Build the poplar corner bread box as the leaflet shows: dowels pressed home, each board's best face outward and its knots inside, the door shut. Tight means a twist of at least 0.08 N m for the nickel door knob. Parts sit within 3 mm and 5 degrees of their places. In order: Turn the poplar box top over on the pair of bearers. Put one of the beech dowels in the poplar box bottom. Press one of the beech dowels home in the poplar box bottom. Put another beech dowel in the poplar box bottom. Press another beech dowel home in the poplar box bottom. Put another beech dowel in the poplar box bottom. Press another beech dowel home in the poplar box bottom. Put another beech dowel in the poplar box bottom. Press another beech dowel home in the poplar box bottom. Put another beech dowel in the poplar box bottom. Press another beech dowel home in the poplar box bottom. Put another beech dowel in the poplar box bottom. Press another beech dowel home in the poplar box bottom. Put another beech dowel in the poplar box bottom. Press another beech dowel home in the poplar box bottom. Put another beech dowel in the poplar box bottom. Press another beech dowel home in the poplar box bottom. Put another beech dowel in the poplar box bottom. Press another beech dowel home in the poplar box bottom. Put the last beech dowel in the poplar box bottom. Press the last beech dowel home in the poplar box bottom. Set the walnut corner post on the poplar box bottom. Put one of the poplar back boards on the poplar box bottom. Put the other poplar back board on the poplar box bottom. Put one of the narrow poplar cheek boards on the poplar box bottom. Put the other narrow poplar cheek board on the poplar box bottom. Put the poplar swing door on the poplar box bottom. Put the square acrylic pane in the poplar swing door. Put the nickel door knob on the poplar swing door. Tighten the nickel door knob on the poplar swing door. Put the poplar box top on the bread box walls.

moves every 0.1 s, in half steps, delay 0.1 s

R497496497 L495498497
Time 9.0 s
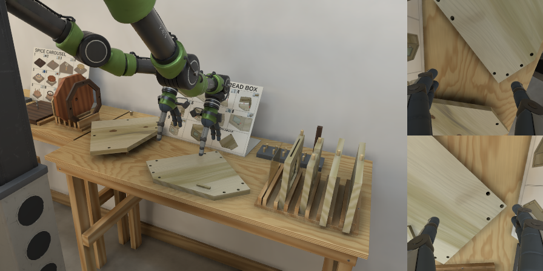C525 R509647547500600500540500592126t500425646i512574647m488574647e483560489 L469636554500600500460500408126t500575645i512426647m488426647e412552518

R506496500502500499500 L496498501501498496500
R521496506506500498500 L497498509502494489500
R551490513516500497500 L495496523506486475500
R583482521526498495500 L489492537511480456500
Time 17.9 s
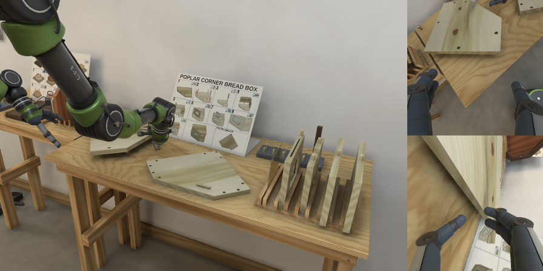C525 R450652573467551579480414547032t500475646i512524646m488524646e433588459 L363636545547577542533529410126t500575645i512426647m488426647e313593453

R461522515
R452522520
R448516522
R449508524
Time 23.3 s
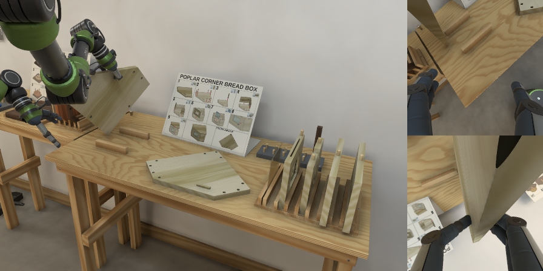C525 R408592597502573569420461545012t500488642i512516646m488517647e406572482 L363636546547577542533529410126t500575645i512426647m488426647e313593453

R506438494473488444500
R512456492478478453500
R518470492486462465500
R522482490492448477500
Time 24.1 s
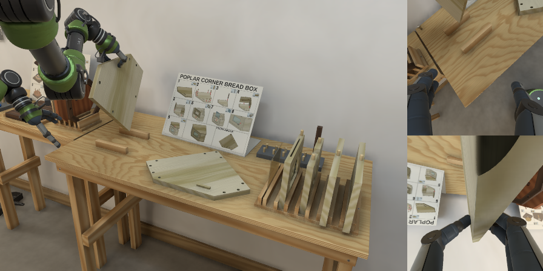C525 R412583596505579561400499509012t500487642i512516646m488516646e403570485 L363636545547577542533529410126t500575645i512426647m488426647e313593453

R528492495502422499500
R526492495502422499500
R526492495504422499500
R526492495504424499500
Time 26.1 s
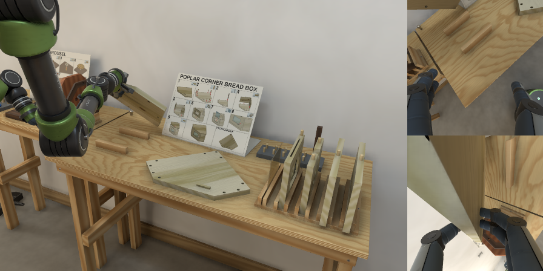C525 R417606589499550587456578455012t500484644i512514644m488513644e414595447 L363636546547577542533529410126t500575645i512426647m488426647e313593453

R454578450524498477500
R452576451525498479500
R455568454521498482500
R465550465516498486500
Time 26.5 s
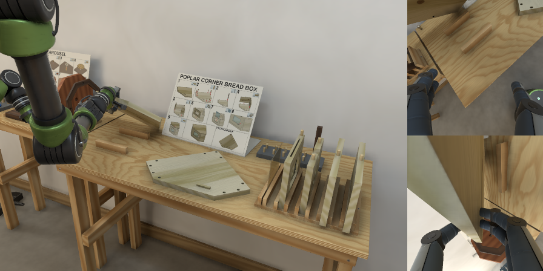C525 R410619583504540591465586464012t500484644i512514644m488513644e412597441 L363636545547577542533529410126t500575645i512426647m488426647e313593453

R475534475511498490500
R486518484
hold
hold
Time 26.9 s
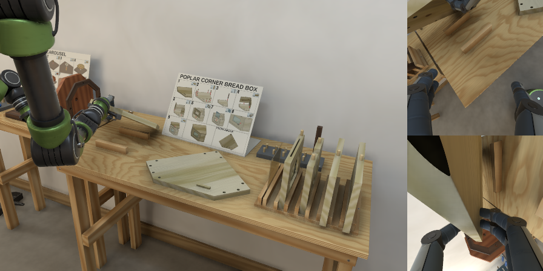C525 R407625579505535594470590468012t500484644i512514644m488513644e411598439 L363636546547577542533529410126t500575645i512426647m488426647e313593453

R499496496
hold
Rt500533481i500476489
hold
hold
R501494497
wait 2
R501496497
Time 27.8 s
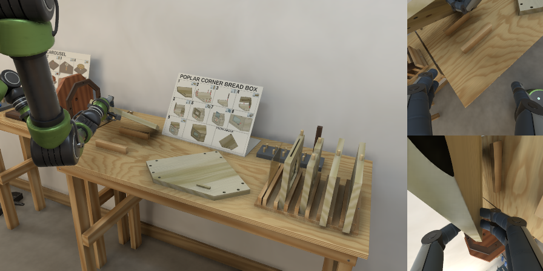C525 R406625579505535594470590468012t500484644i512514644m488513645e411598439 L363636545547577542533529410126t500575645i512426647m488426647e313593453

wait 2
R496502495499498498500
R492512490497498497500t500528485i500479491m500480491
R485530482492496494500t500522489i500484494m500485494
R479546475487494494500t500519491i500486495m500487495
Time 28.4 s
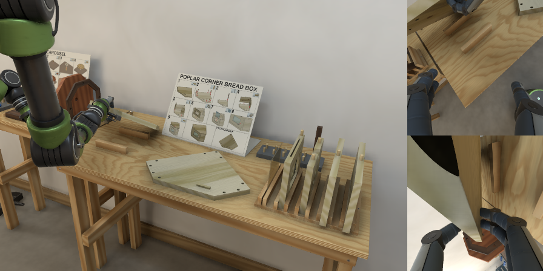C525 R406627579505536593471590467012t500484644i512514645m488514645e412598439 L363636545547577542533529410126t500575645i512426647m488426647e313593453

R475558470482494491500t500516493i500488496m500488496
R473566469480492490500t500514495i500488496m500489496
R470570468479492488500t500512495i500488495
R470572468481492487500t500510496i500488495
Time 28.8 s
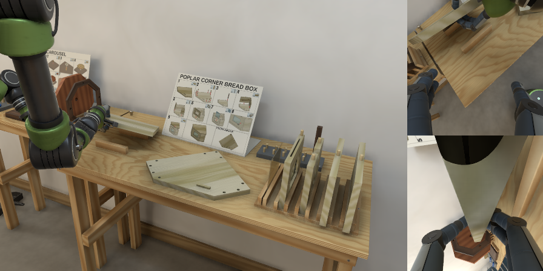C525 R402636575503544590476587458013t500486644i512516646m488517646e411598437 L363636545547577542533529410126t500575645i512426647m488426647e313593453

R473570469484494484500t500508497
R476568472488494483500t500507498i500488495m500486494
R477566476494496481500
R480562479497496480500t500507498
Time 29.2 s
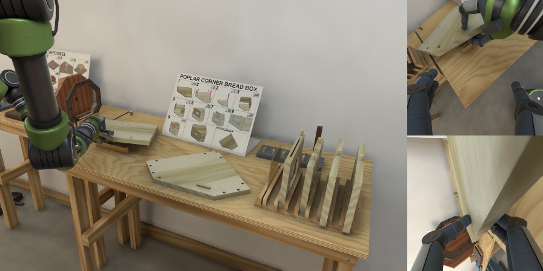C525 R398648571505551586485585450014t500486643i512517647m488518647e411598437 L363636545547577542533529410126t500575645i512426647m488426647e313593453

R484548484498498482500t500506498
R490534489497498486500t500506499
R493520492
hold
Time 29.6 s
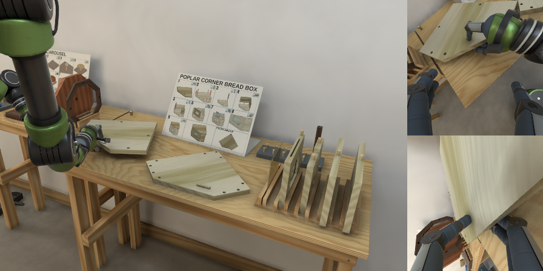C525 R396656569508550586494586450015t500486643i512518647m488518647e409597440 L363636545547577542533529410126t500575645i512426647m488426647e313593453

hold
R499498498497500499500
hold
hold
R501500497t500504499i500489496m500489496 L487492492504498499500
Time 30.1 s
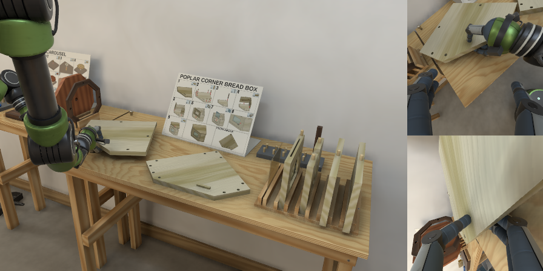C525 R396656568509550586495586450015t500485644i512518647m488518647e409597441 L363636545547577542533529410126t500575645i512426647m488426647e313593453

Rt500502500i500496499m500496499 L470482485508494497500
Rt500499500i500501500m500501500 L439466470515490493500
R499498498t500498500i500502499m500502499 L411452456522484490500
R499500496t500496500i500503499m500503499 L389442445528480489500
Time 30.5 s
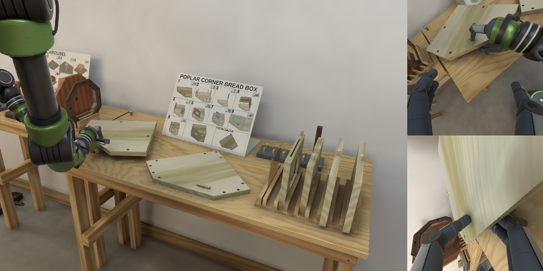C525 R396657568509551586495586450018t500484644i512520648m488520648e409597441 L357633543547574548537532413126t500575645i512426647m488426647e311595449

R494500494498500501500t500496500i500504499m500504499 L376436440530476488500
R480498479t500492501i500505500m500505500 L371432438532476487500
R465498465t500493501i500503500m500503500 L371430436532474489500
R455494454500502500500t500495501 L373428435534474489500
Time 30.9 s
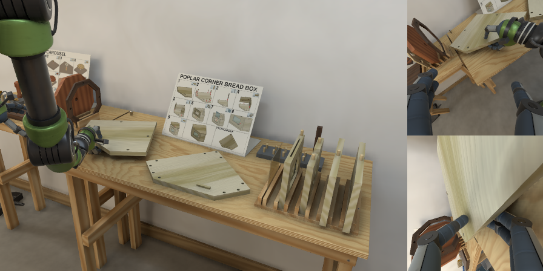C525 R394657567509551585495586449029t500478644i512525647m488524647e408597440 L338623535545562564549542424126t500575645i512426647m488426647e305600430

R454490450 L375428435532474489500
R466472456499506503500t500499501 L385434440530474490500
R485454463496512506500 L397442446527476493500
R514434468489526512500 L423456458521482495500
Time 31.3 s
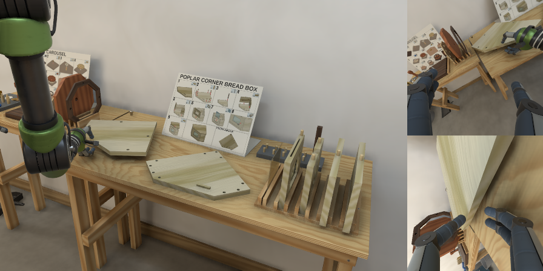C525 R388654560510552585493586449033t500474645i512525647m488525647e408599434 L318612526539547579562550440126t500575645i512426647m488426647e305601413

R540422470481540519500 L446468472516486497500
R567416467473556526500 L470482485
R583418464464568531500 L487490492
R587428462458568531500
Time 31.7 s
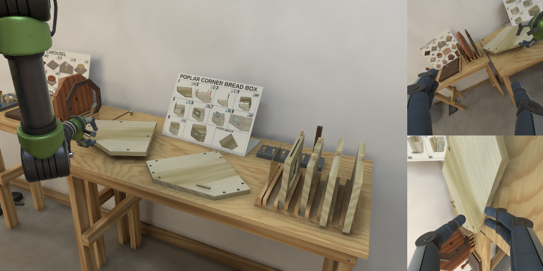C525 R397641555525563574468577445033t500474646i512525647m488525647e411600426 L309607522533540586567554449126t500575645i512426647m488426647e309600406

R579438465457562529500
R563454473463548523500
R544466479472534518500
R525480487
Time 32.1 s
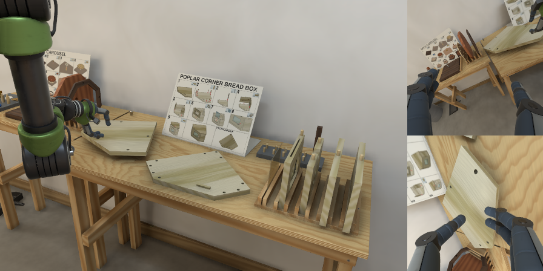C525 R407633550533578553444561444033t500474646i512525647m488525647e410599429 L309607522533539586567554449126t500575645i512426647m488426647e309600406

R514488491491510505500
R507494496
hold
L499498498
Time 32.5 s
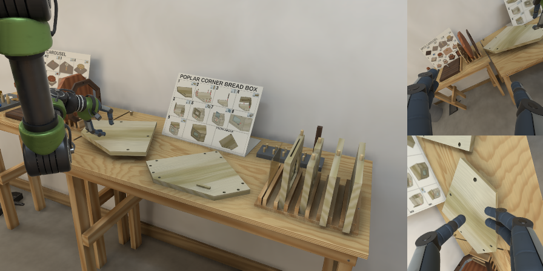C525 R409632549533582546439556444033t500474646i512525647m488525647e409599432 L309607522533540586567554449126t500575645i512426647m488426647e309600406

hold
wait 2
B502498498
B506493494
B513486487
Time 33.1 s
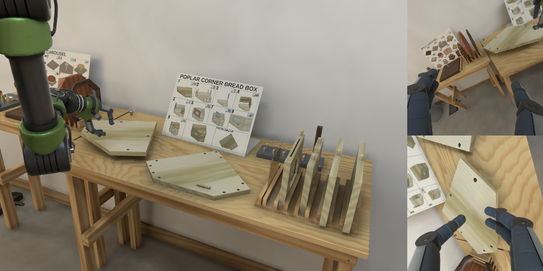C525 R410631549533582546438556445033t500474646i512525647m488525647e410599432 L309607522533539586567554449126t500575645i512426647m488426647e309600406

R505502503 B521478480
B528471474
B533464469
B537459464
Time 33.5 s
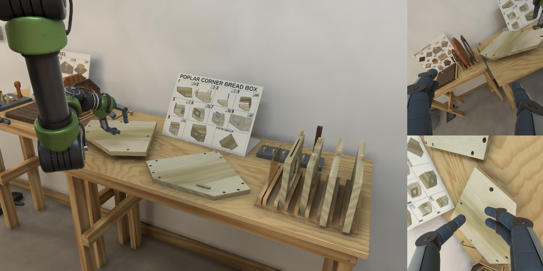C525 R426631553536582544436556448033t500474646i512525647m488525647e420599437 L324606532538539584564554446126t500575645i512426647m488426647e318600417

B540455460
B543452457
B545450456
B545449455
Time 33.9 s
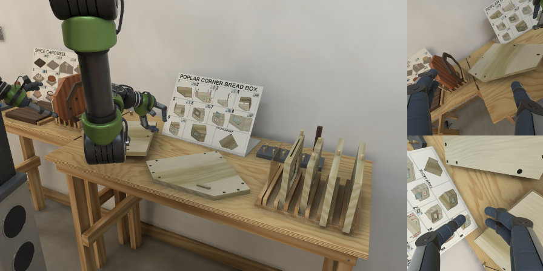C525 R464632562541582540430556456033t500474646i512525647m488525647e444599447 L361607552547540579557554438126t500575645i512426647m488426647e341600438

B545450455
B544451456
B541454459
B537458463
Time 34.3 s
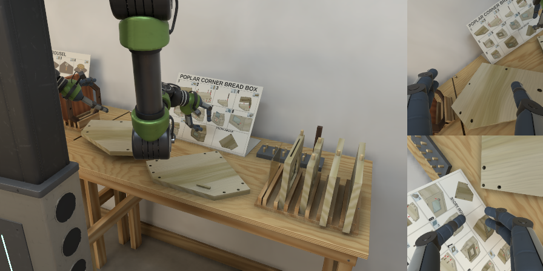C525 R508632565545582534424556466033t500474646i512525647m488525647e472599454 L404607570557540572549554431126t500575645i512426647m488426647e369600459

B533464468
B528470473
B522477479
B515484485
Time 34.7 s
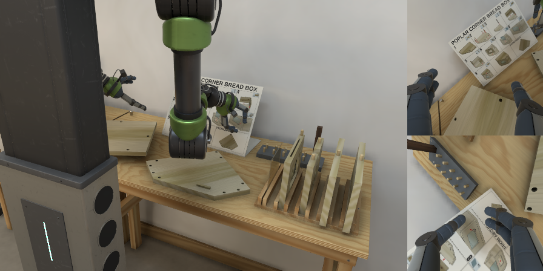C525 R541632563548583529421556473033t500474646i512525647m488525647e494599456 L438607578564540566541554427126t500575645i512426647m488426647e391600471

B508492492
hold
hold
hold
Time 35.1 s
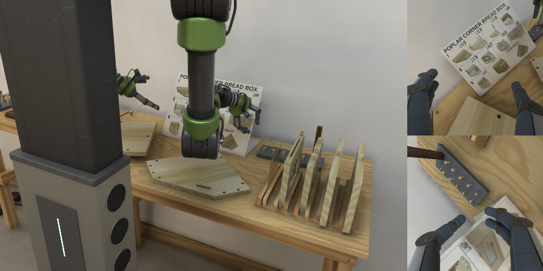C525 R550632562549583528421556476033t500474646i512525647m488525647e500599456 L448607580566540564539554426126t500575645i512426647m488426647e398600475

hold
hold
hold
hold
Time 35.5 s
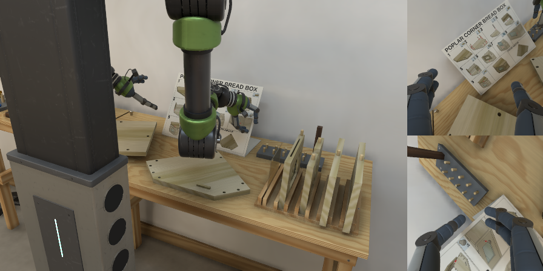C525 R549631562550582528421556476033t500474646i512525647m488525647e500599457 L446607580566539564539554426126t500575645i512426647m488426647e398600475

hold
hold
hold
hold
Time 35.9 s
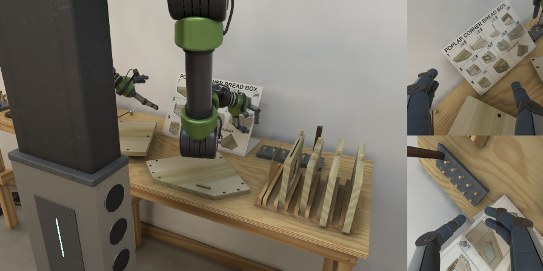C525 R549632563549582528421556476033t500474646i512525647m488525647e500599457 L447607580566540564539554426126t500575645i512426647m488426647e398600475

hold
R513508502494500508500t500504500i500495500m500495500
R529518505487498517500t500505500i500494500
R557536512472496537500t500505500m500495500
